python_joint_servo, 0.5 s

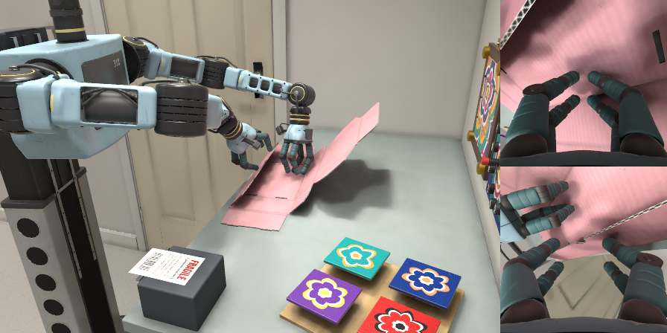R joints 85 -2 -107 93 -133 47 71, 421 209 79, 39 53 -75, -57 -51 -65, 52, tips 19 -37 131, 19 31 130, -19 37 131, -19 -37 131. L joints 65 45 -75 72 -86 78 69, 532 238 25, -8 -32 -94, 67 69 -29, 9, tips 19 13 131, 19 -13 131, -19 -13 131, -19 13 131. Torso joints 697. Base. Camera 550 -852 517, -13 91 -40, 99 12 -5
right.servo_j([1.489, -0.036, -1.869, 1.622, -2.320, 0.823, 1.240])
right.gripper.move(0.052)
right.move_thumb(0.019, -0.037, 0.131)
right.move_index(0.019, 0.031, 0.130)
right.move_middle(-0.019, 0.037, 0.131)
right.move_ring(-0.019, -0.037, 0.131)
left.servo_j([1.140, 0.790, -1.310, 1.250, -1.504, 1.369, 1.203])
left.gripper.move(0.009)
left.move_thumb(0.019, 0.013, 0.131)
left.move_index(0.019, -0.013, 0.131)
left.move_middle(-0.019, -0.013, 0.131)
left.move_ring(-0.019, 0.013, 0.131)
torso.move(0.697)
base.move(0.000, 0.000, 0.000)

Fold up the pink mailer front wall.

right.servo_j([1.461, -0.118, -1.895, 1.798, -2.565, 1.013, 1.471])
right.gripper.move(0.054)
right.move_index(0.019, 0.033, 0.132)
left.servo_j([1.123, 0.791, -1.310, 1.239, -1.499, 1.353, 1.182])
left.gripper.move(0.027)
left.move_thumb(0.020, 0.031, 0.135)
torso.move(0.696)
